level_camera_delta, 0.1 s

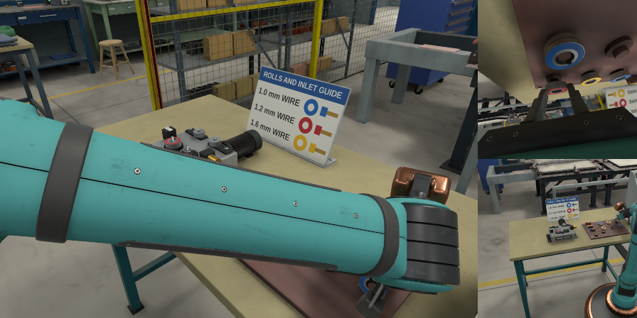R 247 408 386, 35 70 62, -87 0 50, 39. Camera 443, -1 51 86, 100 2 0

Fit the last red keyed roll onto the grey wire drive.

R486457512500501500462
